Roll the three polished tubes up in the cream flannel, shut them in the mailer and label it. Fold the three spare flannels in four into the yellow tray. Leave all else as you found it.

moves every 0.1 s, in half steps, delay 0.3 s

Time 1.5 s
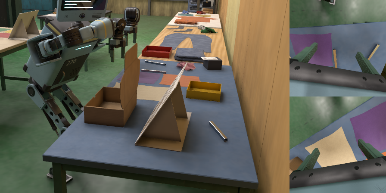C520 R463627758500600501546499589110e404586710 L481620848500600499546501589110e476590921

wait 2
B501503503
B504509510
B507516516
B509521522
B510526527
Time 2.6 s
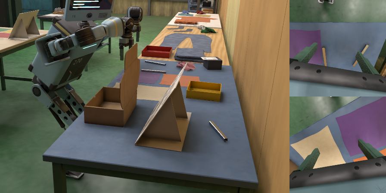C520 R480627777500600501538499593110e426586723 L489620868500600499537500593110e477590940

B513533535
B512532533
B511529530
B510524526
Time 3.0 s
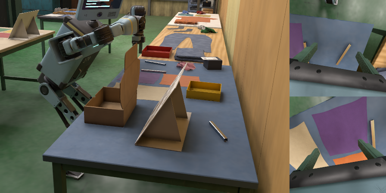C520 R497627802500600501527499596110e449586742 L496620893500600499527501596110e477590963

B508518520
B505512514
B502507507
hold
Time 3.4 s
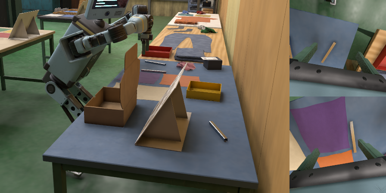C520 R508627821500600501520499598110e465586757 L500620912500600499519501598110e474590980

hold
hold
hold
hold
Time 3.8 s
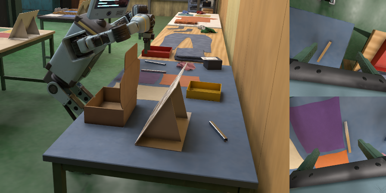C520 R509627824500600501518499598110e467586760 L499620915500600499518501598110e474590983

E502501
E518508
E548521
E582537
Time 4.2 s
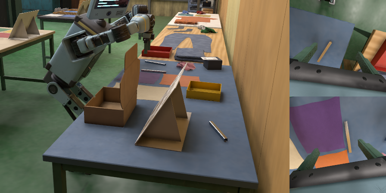C520 R509627824500600501518499598110e467586760 L500620915500600499518501598110e474590983

E609550
E621555
E616553
E594543
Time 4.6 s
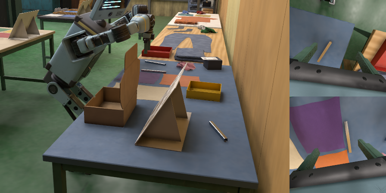C520 R509627824500600501518499598110e467586760 L500620915500600499518501598110e474590983

E560527
hold
hold
hold
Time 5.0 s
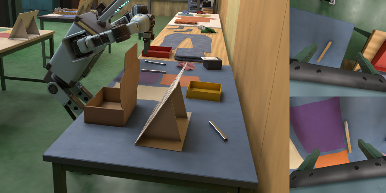C520 R509627824500600501518499598110e467586760 L500620915500600499518501598110e474590983

hold
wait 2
R508516506500500500489 L517520485500506500489
R516534511500500500479 L535542471500512500479
R522542513 L543550466500516500500
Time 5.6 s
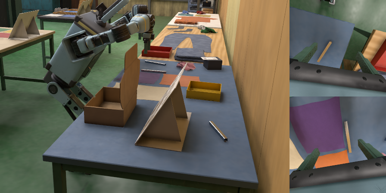C520 R509627824500600501518499598110e467586760 L500620915500600499518501598110e474590983

R523540515500500500485 L543548468500516500485
R521536515 L541548468500516500500
R518538513500500500489 L541548466500514500489
R520538513 L543548466500514500500e529508469
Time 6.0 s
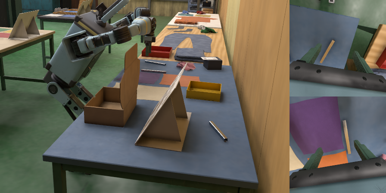C520 R513634826500600501518499598082e471590763 L507629909500600500527500596082e481593977

R520540513500500500490 L543548466500516500490
R521538515 L541548468498516498500
R521538515500500498489e511512518 L541548468498514498489
R520538513 L543548468500514500500
